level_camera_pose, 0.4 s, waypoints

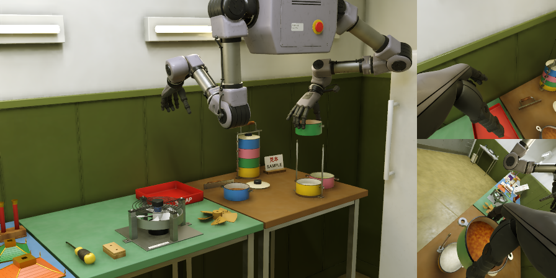R 415 362 2043, 0 100 0, -72 -1 -69, 96, tips 18 -17 120, 25 99 122, 5 102 122, -15 97 120, -43 116 92. L -112 283 1999, 27 94 21, 54 3 -84, 96, tips 15 12 123, 26 -105 124, 5 -106 125, -16 -106 122, -40 -102 103. Base. Camera 664, 0 20 98, 100 1 0
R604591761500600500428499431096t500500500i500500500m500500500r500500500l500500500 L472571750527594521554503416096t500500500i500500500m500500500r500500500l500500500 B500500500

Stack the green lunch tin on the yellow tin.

R606595760498600499427498432088t499505502i499493501m500495500r501492501
